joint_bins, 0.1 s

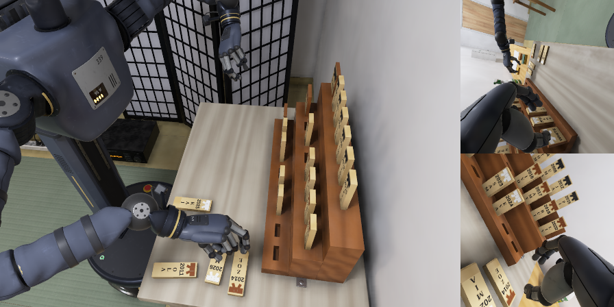R joints 59 66 -76 122 17 -46 42, 569 -225 909, 48 -16 -86, 77 55 33, 43, tips 15 18 124, 24 76 125, 6 76 126, -10 40 66, -21 39 60. L joints 124 99 -117 130 114 -56 -81, 407 303 997, 54 -6 -84, 10 99 0, 44, tips 15 -17 124, 24 -76 125, 7 -76 125, -9 -40 66, -21 -39 59. Torso joints 658. Base. Camera 708 -489 1585, -27 60 -76, 93 36 -5

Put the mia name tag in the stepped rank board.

127 130 129 128 137 125 134 116 128 128 128 128 128 128 128 128 128 128 128 128 128 128 128 128 128 128 128 128 128 128 117 128 128 128 128 128 128 128 128 128 128 128 128 128 128 128 128 128 128 128
